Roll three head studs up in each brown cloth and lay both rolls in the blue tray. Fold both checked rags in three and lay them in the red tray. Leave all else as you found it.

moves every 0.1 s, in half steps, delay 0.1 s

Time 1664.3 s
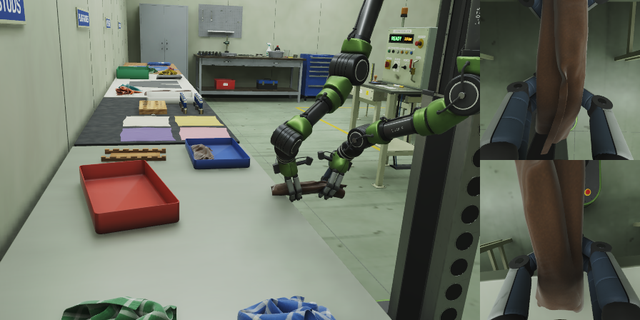C517 R547629575527596505518500402000t500498640i512505643m488504643e588525601 L572626580462592490486505599004t500511646i512489647m488491646e643531509

Rt500503500i500497500m500497500
Rt500501500i500498500m500499500 L502498501
Rt500500501i500499500
Rt500499501i500500501m500500501
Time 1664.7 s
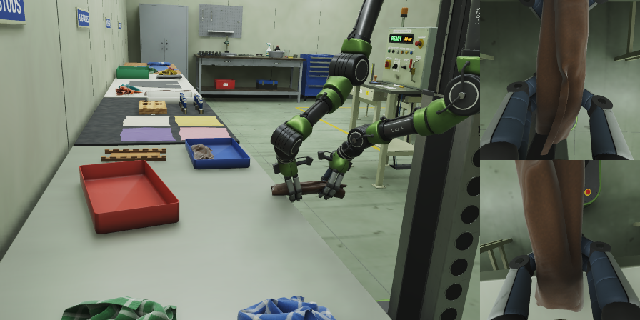C517 R547629575527596505518500402000t500496642i512506644m488504644e588525601 L572626580462592490486505599004t500511646i512489647m488491646e643531509

Rt500498502i500501501m500502501
Rt500498502i500501501
hold
Rt500499501m500501501
Rt500499500
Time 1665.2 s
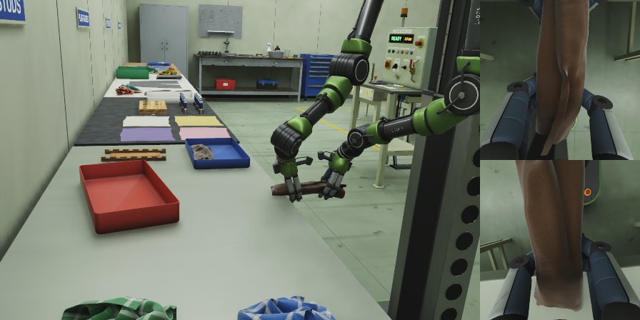C517 R547629575527596505518500402000t500493645i512508646m488506645e588525601 L572626580462592490486505599004t500511646i512489647m488491646e642531509

Ri500500501
hold
hold
hold
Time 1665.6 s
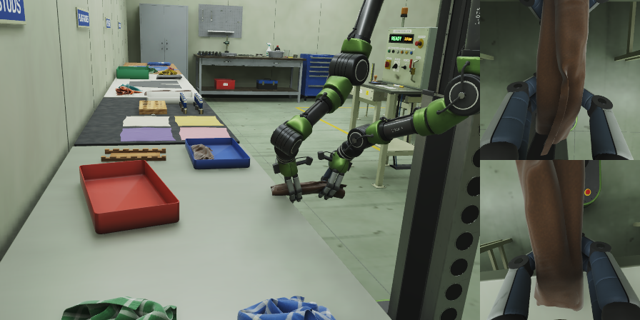C517 R547629575527596505518500402000t500492645i512509647m488507646e588525601 L572626580462592490486505599004t500511646i512489647m488491646e642531509

Rm500501500
hold
hold
hold
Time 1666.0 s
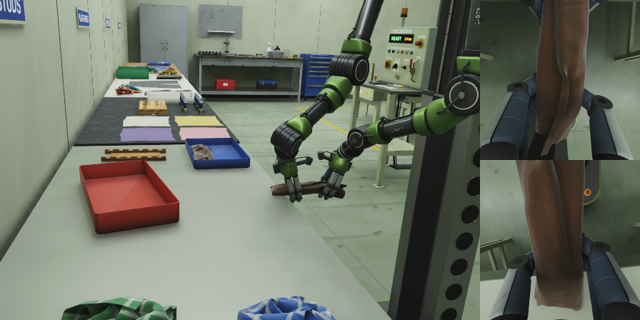C517 R547629575527596505518500402000t500491645i512509647m488507646e588525601 L572626580462592490486505599004t500511646i512489647m488491646e642531509

hold
hold
hold
hold
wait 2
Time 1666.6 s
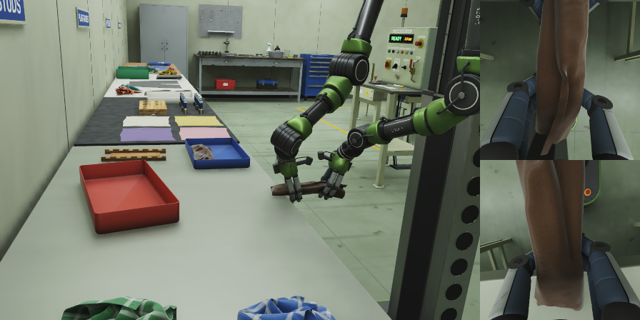C517 R547629575527596505518500402000t500491645i512509647m488508646e588525601 L572626580462592490486505599004t500511646i512489647m488491646e642531509

hold
hold
hold
hold
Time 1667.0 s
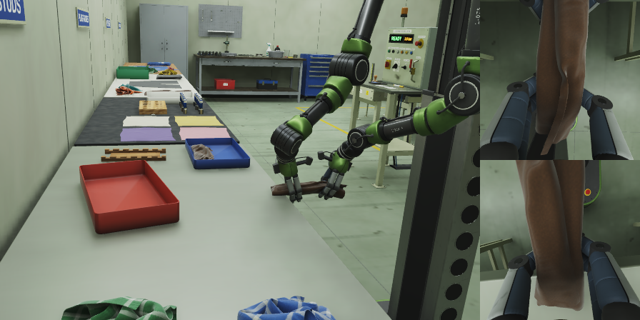C517 R547629575527596505518500402000t500491645i512509647m488508646e588525601 L572626580462592490486505599004t500511646i512489647m488491646e642531509

hold
hold
R502492501500504500500
R500484500500510500500
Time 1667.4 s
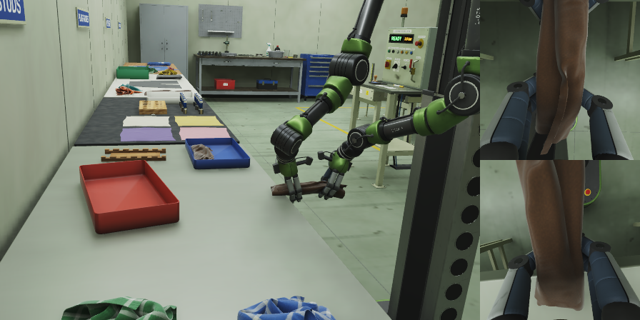C517 R547629575527596505518500402000t500491645i512509647m488508646e588525601 L572626580462592490486505599004t500511646i512489647m488491646e642531509

R498480499500514500500
R497478501499514502500
R497478501497514501500i500499499 L502492501
R499478502496514501500 L502486501
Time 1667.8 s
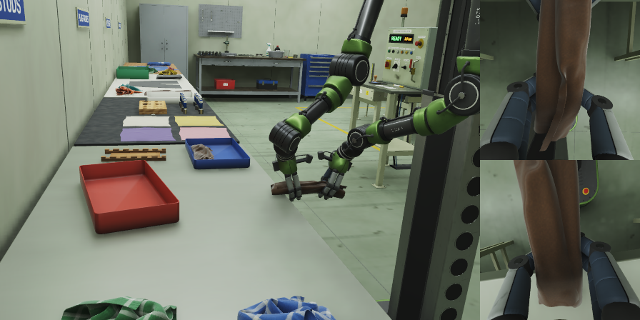C517 R547626575527596503511500401001t500491645i512509647m488508646e589526603 L572626580462592490486505599004t500511646i512489647m488491646e643531509

R500478500 L502482501
R498480499t500501500 L502482501
R500484500 L502486501
R500486500
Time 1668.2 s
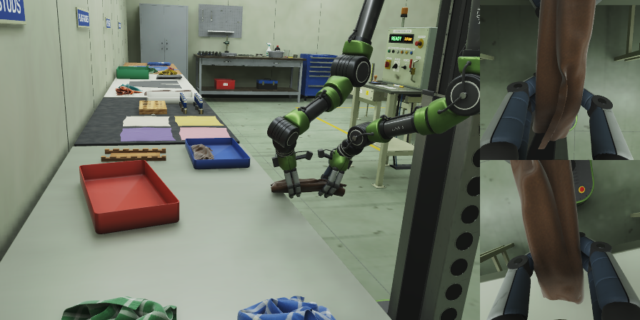C517 R546624575527596500506498400002t500490646i512510647m488509646e590526605 L572624580462592490486505599004t500511646i512489647m488491646e643531509

hold
hold
hold
hold
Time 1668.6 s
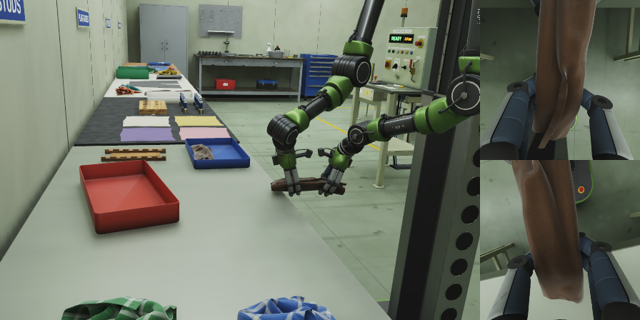C517 R546623575527596500506498400003t500489646i512510647m488509646e591527605 L572623580462592490486505599003t500511646i512489647m488491646e643531508

hold
R502490501 L504490501497498501500
R502482501498498499500 L503484499
R502476501 L503478499497496503500
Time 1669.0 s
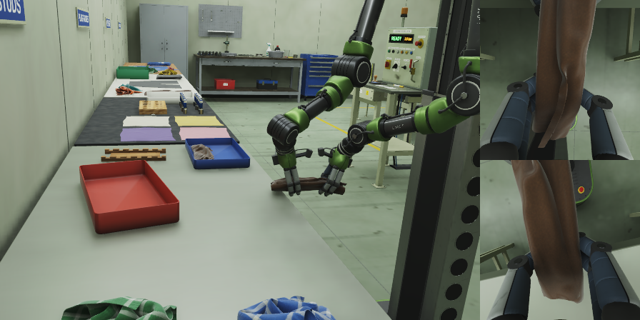C517 R546622575527596500506498400003t500489646i512510647m488509646e591527605 L572623580462592489485505599003t500511646i512489647m488491646e643531508

R500474500496498499500 L503478499
R500476500 L502478501497498503500
R502478501496498499500 L502480501496498501500
R502482501 L502482501
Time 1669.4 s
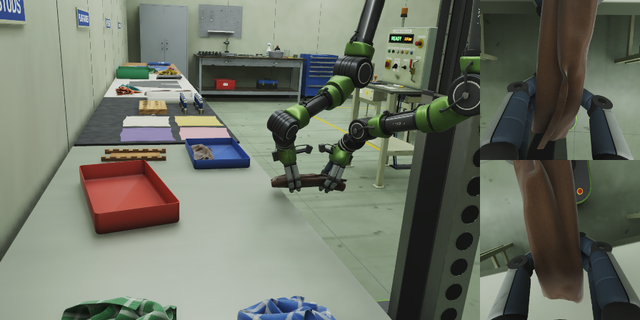C517 R546619575528596499507496400003t500489646i512510647m488509646e593527607 L572620579461591487484507598003t500511646i512489647m488491646e644531507

R502484501 L502484501496500501500
R500486500498500499500 L503486499
R498488499 L501488498496502501500
R492490499498502499500 L495490496
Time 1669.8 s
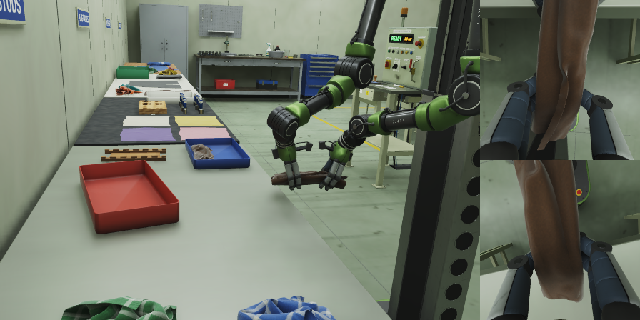C517 R546617575528596498508495400003t500489646i512510647m488509646e594528608 L572618579461591486483509598003t500511646i512489647m488491646e644531507

R486490498498504499500 L487492496496504499500
R478492497497506501500 L479494493498506499500
R472492497497508501500 L474494489497508501500
R467494498498510499500 L470494488497510501500
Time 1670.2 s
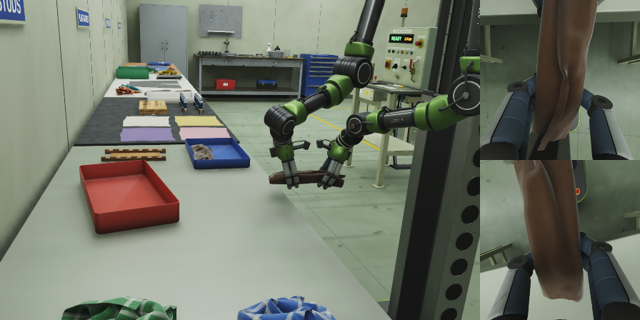C517 R543616575528596496505494400003t500489646i512510647m488509646e592527607 L569617578461591485486510599003t500511646i512489647m488491646e644531508

R465494497498510499500 L469494486496510501500
R466492495498510499500 L469496486496510501500
R470494496499512502500 L471496486496512499500
R472494497497514501500 L473496485496514499500
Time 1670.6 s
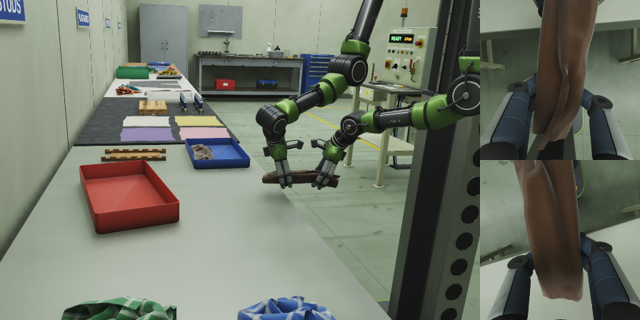C517 R538616574528596493500493400003t500489646i512510647m488509646e588526605 L564616576460590485491512599003t500511646i512489647m488491646e644531509

R473494499497516501500 L473496485497516501500
R473494499497518501500 L474496483497516501500
R473494499497518501500 L475498481497518501500
R474496502497520501500 L475498481496520501500
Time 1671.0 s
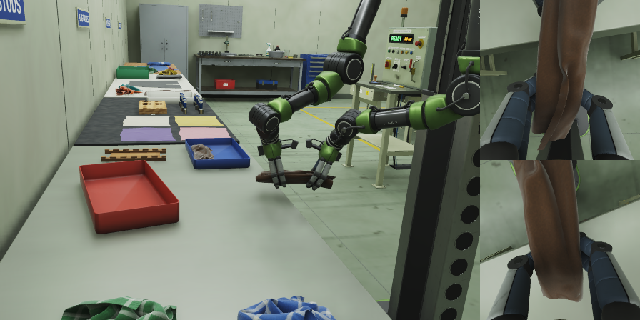C517 R534616574527596490492492401003t500489646i512510647m488509646e584524604 L560616574459590487499514599003t500511646i512489647m488491646e643531510

R474496502498522499500 L475498479496522501500
R474496502497522501500 L473496479497522501500
R477496501497524501500 L473496479497524501500
R477494501497524501500 L475496479497524501500
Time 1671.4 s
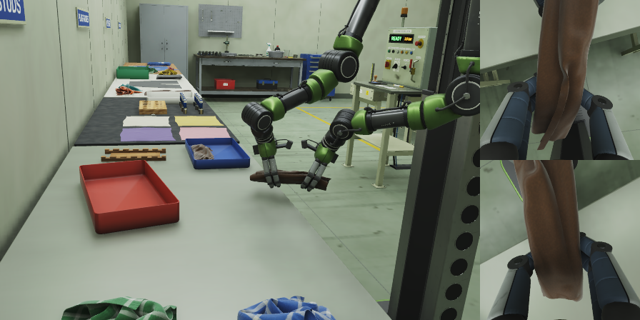C517 R529616574525596485479490403003t500489646i512510647m488509646e579522604 L555616570457590491512515598003t500511646i512489647m488491646e643531512

R479494501497524501500 L475496479497524501500
R479494501496524501500 L475496479497524501500
R480496502496524501500 L476496477496526501500
R481494500496526501500 L476496477496526501500
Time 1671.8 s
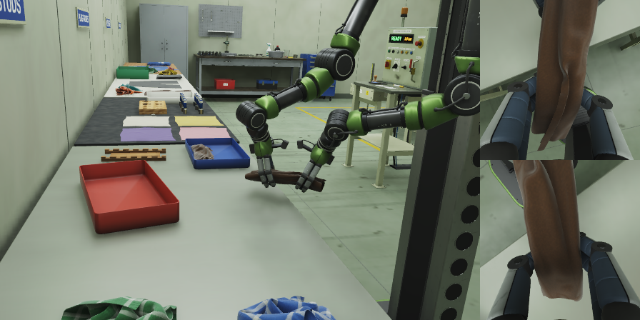C517 R526616574523595481468489406003t500489646i512510647m488509646e576521604 L551616567456590495523517596003t500511646i512489647m488491646e642531513

R483496501497526501500 L476496477496526501500
R485496501497526501500 L476496477497526501500
R487494502497526501500 L477496480497526501500
R489494503497526501500 L479496480497526501500
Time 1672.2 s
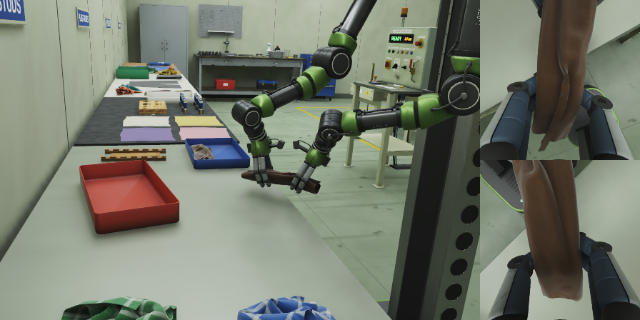C517 R523615573519595476455487411003t500489646i512510647m488509646e574520604 L547615564456590499536519591003t500511646i512489647m488491646e640531515

R491494503497526501500 L481496481496526501500
R494494504497526503500 L481496481495526503500
R494492504497526503500 L483494482495526503500
R496492505497526503500 L485494482495526503500
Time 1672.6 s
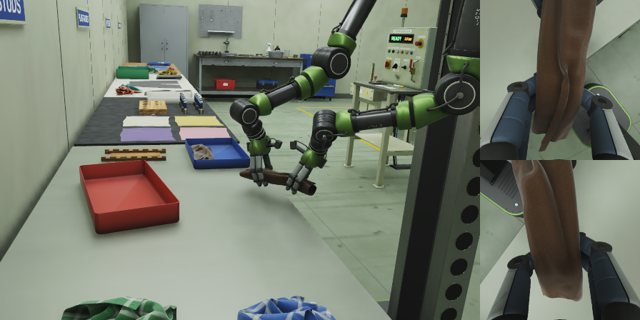C517 R521615574515595472444485419003t500489646i512510647m488509646e573520606 L544615561455589504549521585003t500511646i512489647m488491646e637531516

R498492506497526501500 L485494482495526503500
R501492504497526501500 L484494484495526503500
R501492504497526501500 L486494485497526503500
R503492505497526503500 L488492485497526503500
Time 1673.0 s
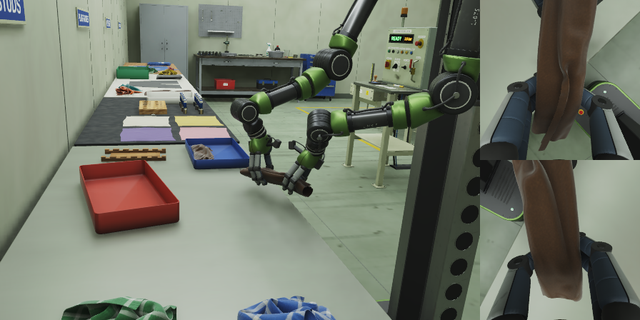C517 R520614574509595469432483429003t500489646i512510647m488509646e576522608 L540615558455589509561524575003t500511646i512489647m488491646e633531517

R504490506497526503500 L488492485497526503500
R506488506497526503500 L489490488497526503500
R506488506499526502500 L489490488496526505500
R508488507499526502500 L489490488496526505500
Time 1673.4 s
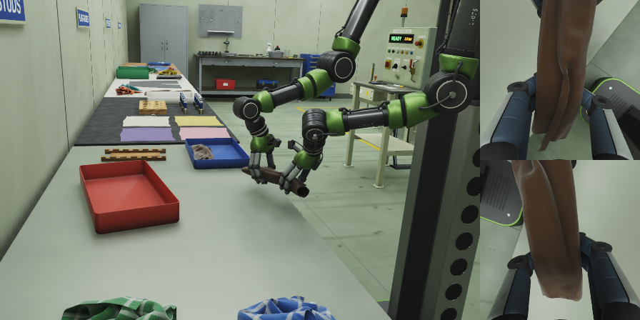C517 R520614575504594467424481438003t500489646i512510647m488509646e579524610 L538614556455588513570526567003t500511646i512489647m488491646e631531517

R509488505499526502500 L489490490496526505500
R509488505497526503500 L489488490497526503500
R509486505497526503500 L490488491497524503500
R511486506497526503500 L490488491497524503500
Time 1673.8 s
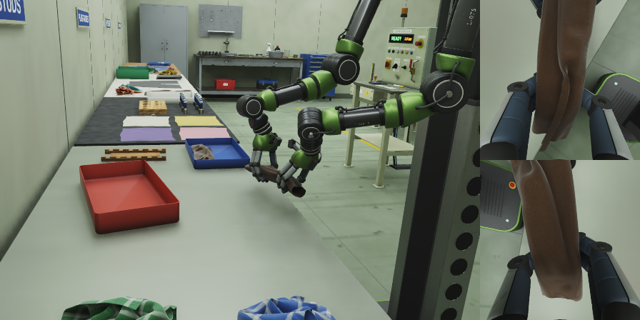C517 R521612576497594466415480451003t500489646i512510647m488509646e585526613 L536612555455587519578529555003t500511646i512489647m488491646e628531518

R511486504499524502500 L492488491497524503500
R511486504499524502500 L492488493497524503500
R511486504499522502500 L492486493497524503500
R511486504499522502500 L492488493497522503500
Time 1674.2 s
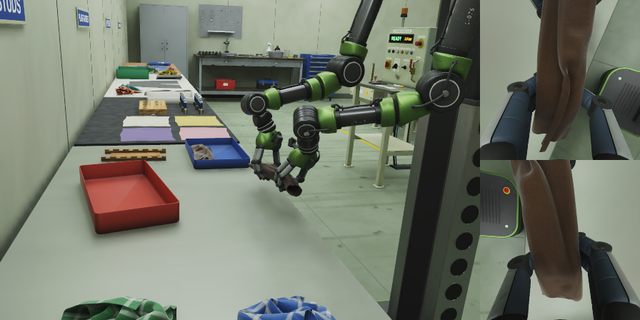C517 R522611577492594467410479461003t500489646i512510647m488509646e588527615 L535611554456587522584531545003t500511646i512489647m488491646e626531518

R511486504499522502500 L492488493499522504500
R511488504499520502500 L494490494499520504500
R511490504499520502500 L493490496499520504500
R510490501500518500500 L493490496499518502500
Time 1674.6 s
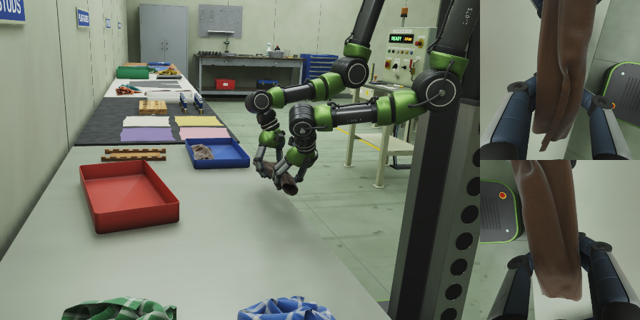C517 R524609577487594468406478473003t500489646i512510647m488509646e593529617 L533609553457586527588533534003t500511646i512489647m488491646e623530518

R510492501500518500500 L493492496499516502500
R508490501500516500500 L495492496499516502500
R508492501500516500500 L497494497499516502500
R510492501500514500500 L496494499499514502500
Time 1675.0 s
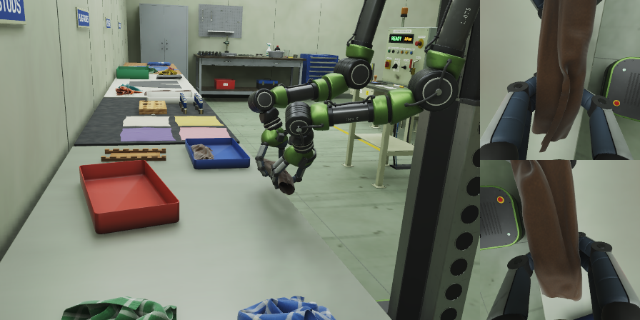C517 R525609577484594469404478481003t500489646i512510647m488509646e595529618 L532609552459586530590534527003t500511646i512489647m488491646e621530518

R510494501500512500500 L496494499499512502500
R508494503500508500500
hold
hold
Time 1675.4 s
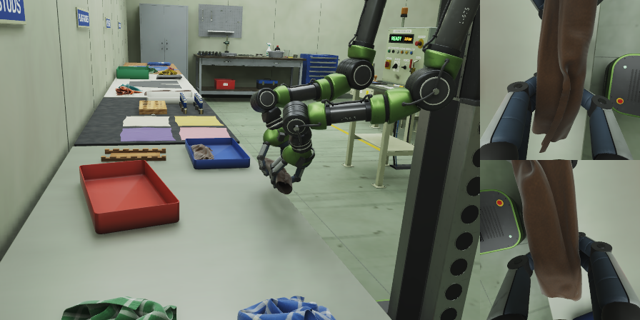C517 R526608578483594470403478487003t500489646i512510647m488509646e598530618 L531608552460586533591535521003t500511646i512489647m488491646e619529518

L503498499500502500500
hold
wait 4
B500499500
B500497500
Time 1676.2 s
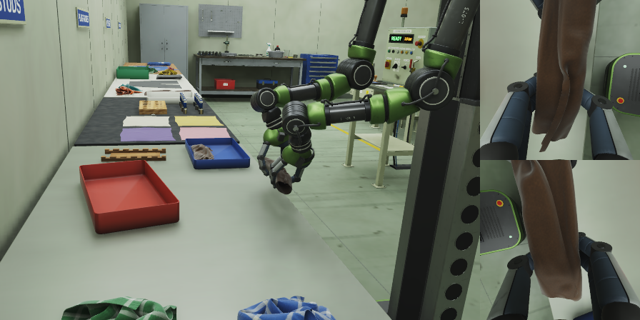C517 R526608578483594470403478487003t500489646i512510647m488509646e598530618 L531608552461586533592534520003t500511646i512489647m488491646e619529518

B501496500
B501495500
B501494500
B501493500
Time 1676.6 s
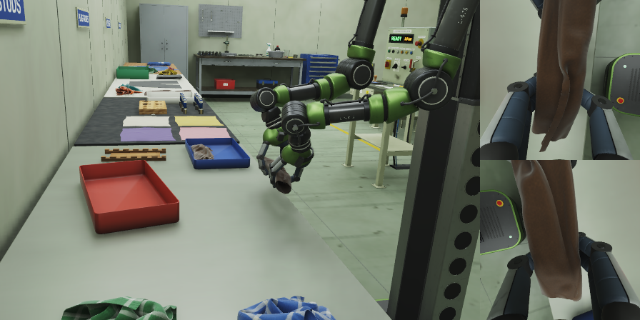C517 R525608579483594470403478487003t500489646i512510647m488509646e597530620 L531608553460586533592534520003t500511646i512489647m488491646e619529520

R502496501 B502492500
B502492500
B502491500
B501491500
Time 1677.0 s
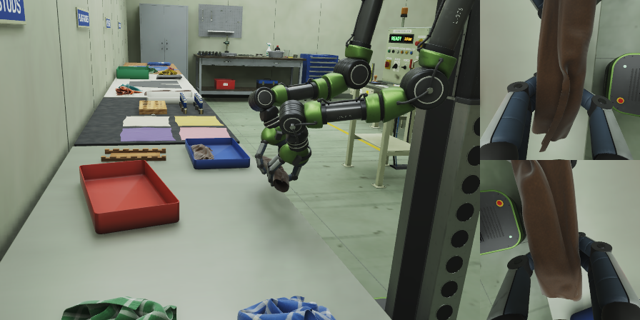C517 R523608582483594470403478487003t500489646i512510647m488509646e596530624 L529608557461586533592534520003t500511646i512489647m488491646e617529524

B501490500
B502489500
B502489500
B502489500
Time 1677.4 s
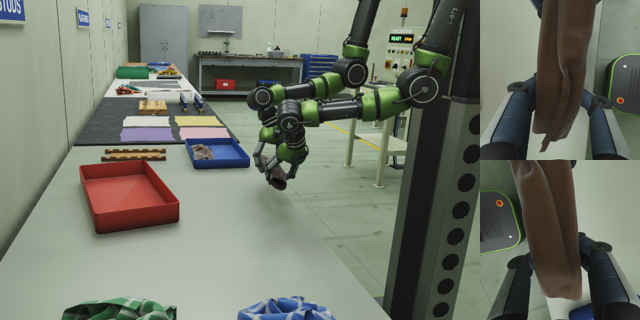C517 R522608586483594470403478487003t500489646i512510647m488509646e594530627 L528608560460586533592534520003t500511646i512489647m488491646e616529527

B502489499
B502489499
B502490500
B502490500
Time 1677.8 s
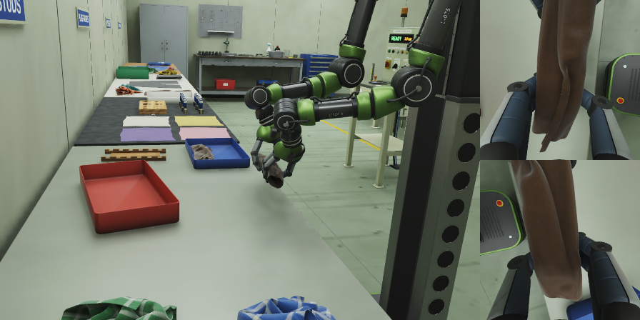C517 R520608591483594470403478487003t500489646i512510647m488509646e592530632 L526608565461586533592534520003t500511646i512489647m488491646e613529532

B502490500
B501491500
B501492500
B501492500
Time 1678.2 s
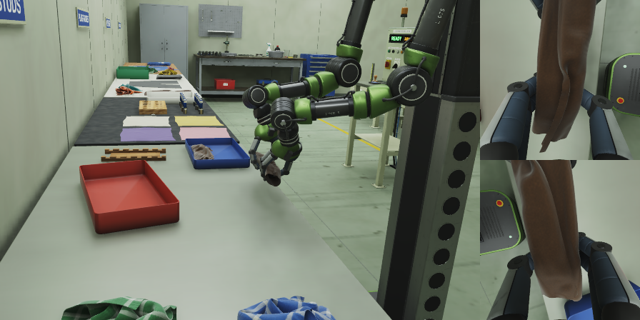C517 R519608594483594470403478487003t500489646i512510647m488509646e591530635 L524608569461586533592534520003t500511646i512489647m488491646e612529535

B502492500
B501494500
B501495500
B501496500
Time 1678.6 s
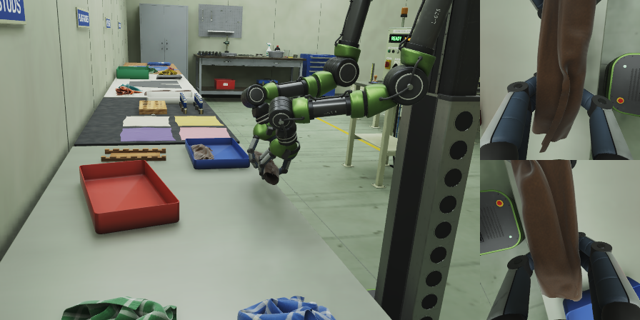C517 R517608597483594470403478487003t500489646i512510647m488509646e590530638 L523608572461586533592534520003t500511646i512489647m488491646e611529538

B501497500
B500498500
hold
hold
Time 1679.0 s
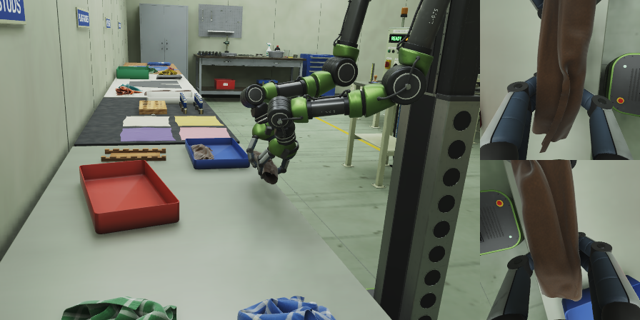C517 R517608599483594470403478487003t500489646i512510647m488509646e589530639 L522608573461586533592534520003t500511646i512489647m488491646e611529539

B500499500
B501497500
B501496500
B501496500
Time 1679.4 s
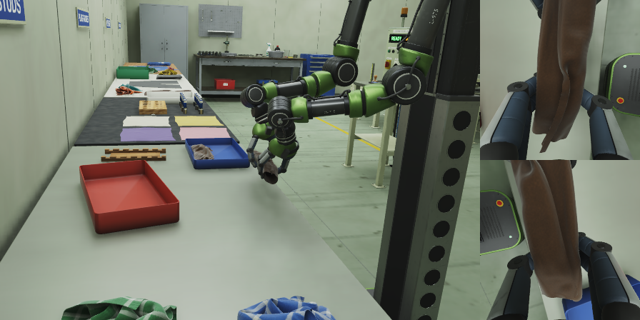C517 R517608599483594470403478487003t500489646i512510647m488509646e589530640 L522608573461586533592534520003t500511646i512489647m488491646e610529540

B501495500
B501493500
B501492500
B501492500
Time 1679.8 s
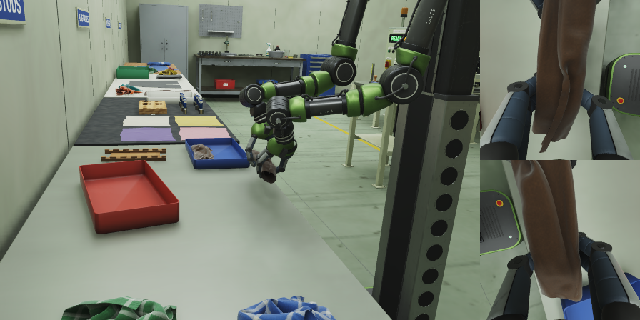C517 R516608601483594470403478487003t500489646i512510647m488509646e588530642 L521608576461586533592534520003t500511646i512489647m488491646e609529542

B502492500
B502491500
B502490500
B502489499
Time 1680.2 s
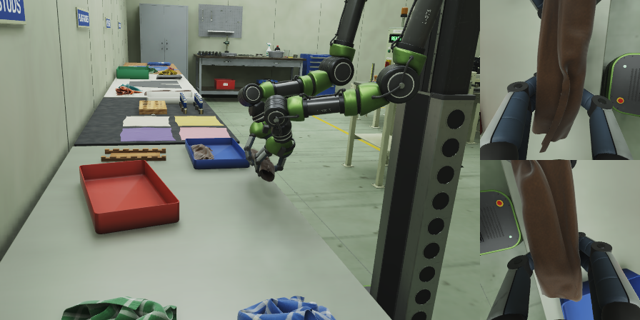C517 R515608604483594470403478487003t500489646i512510647m488509646e587530645 L520608579461586533592534520003t500511646i512489647m488491646e608529545

B502489499
B502489500
B502489500
B502489500
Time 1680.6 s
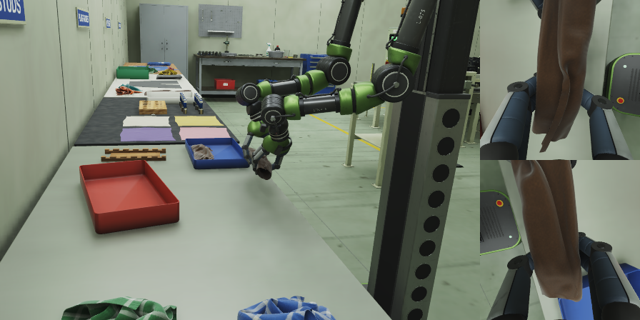C517 R512608609483594470403478487003t500489646i512510647m488509646e585530650 L518608584461586533592534520003t500511646i512489647m488491646e606529550

B501490500
B501490500
B502490500
B502490500
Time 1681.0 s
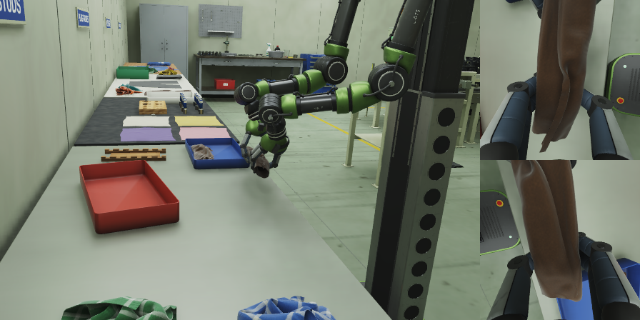C517 R511608613483594470403478487003t500489646i512510647m488509646e584530654 L517608587461586533592534520003t500511646i512489647m488491646e605529553

B502491500
B501491500
B502492500
B501493500
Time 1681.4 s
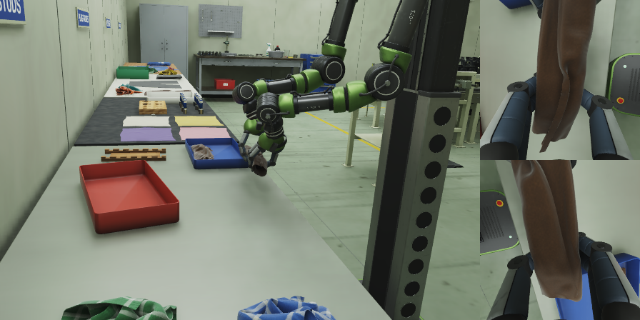C517 R509608617483594470403478487003t500489646i512510647m488509646e582530657 L515608591461586533592534520003t500511646i512489647m488491646e603529557

B501494500
B501495500
B501496500
B500497500
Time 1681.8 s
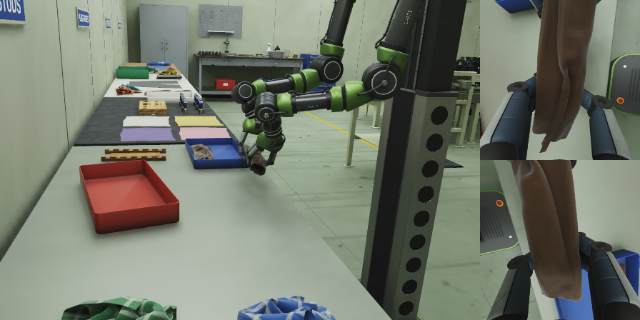C517 R508608619482594470403478487003t500489646i512510647m488509646e581530660 L514608594461586533592534520003t500511646i512489647m488491646e602529560

hold
hold
B501499500
hold
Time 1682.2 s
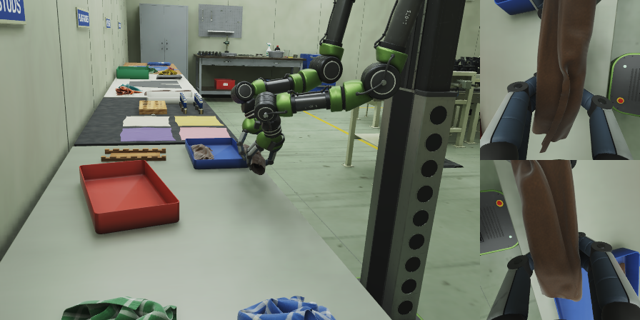C517 R508608620482594470403478487003t500489646i512510647m488509646e581530661 L514608594461586533592534520003t500511646i512489647m488491646e602529561

B501497500
B500496500
B501495500
B501495500
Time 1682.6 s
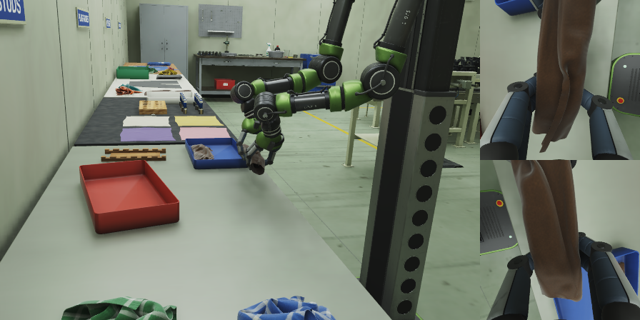C517 R508608621483594470403478487003t500489646i512510647m488509646e580530661 L513608595461586533592534520003t500511646i512489647m488491646e601529561

B501493499
B501492500
B502492500
B502492500
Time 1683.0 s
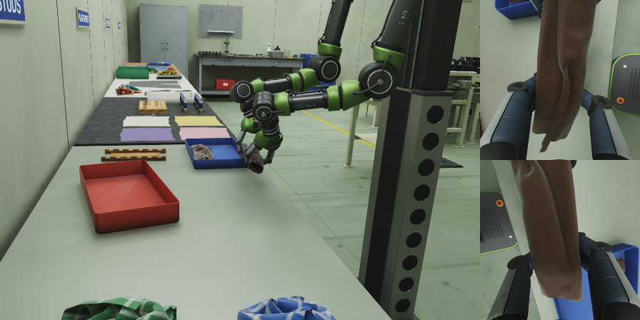C517 R507608624482594470403478487003t500489646i512510647m488509646e579530664 L512608598461586533592534520003t500511646i512489647m488491646e600529564

B501490499
B501490500
B502489500
B502489500
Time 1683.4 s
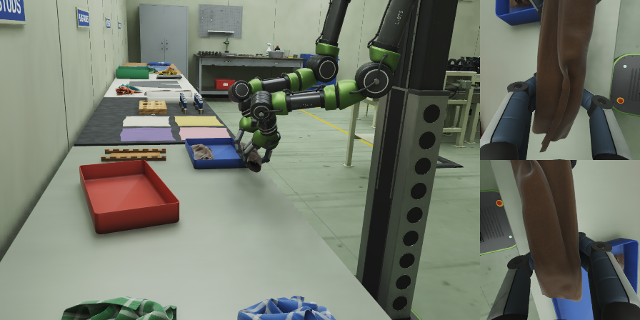C517 R505608628482594470403478487003t500489646i512510647m488509646e577530669 L510608602461586533592534520003t500511646i512489647m488491646e598529569

B502489500
B502490500
B502490500
B502489500
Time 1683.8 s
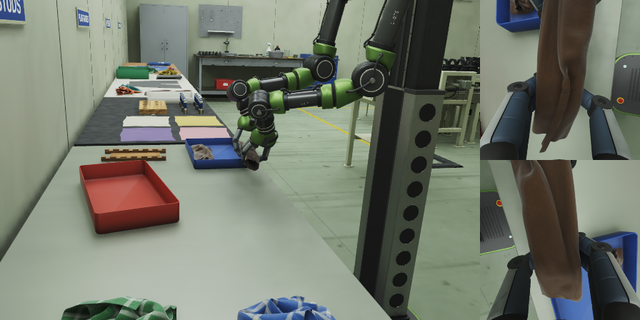C517 R503608632482594470403478488003t500489646i512510647m488509646e576530672 L509608606461586533592534520003t500511646i512489647m488491646e597529572

B502490500
B502490500
B501491500
B501491500
